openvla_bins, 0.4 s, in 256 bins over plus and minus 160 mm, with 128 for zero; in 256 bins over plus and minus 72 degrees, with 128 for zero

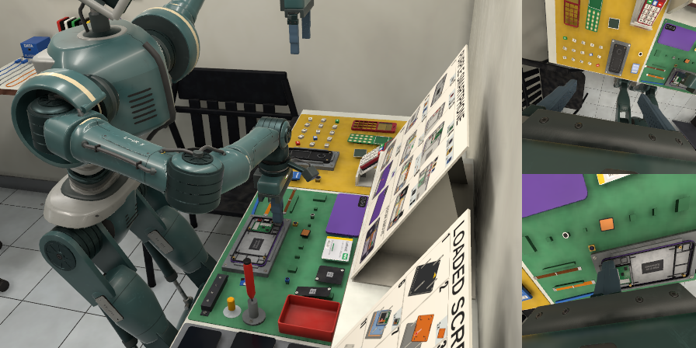R 38 94 1249, 7 86 51, -30 51 -81, 0. L 99 -330 1397, 7 86 51, -29 51 -81, 110. Base. Camera 759, -7 -86 -51

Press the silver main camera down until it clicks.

129 135 132 128 128 128 1 128 128 128 128 128 128 255 128 128 128
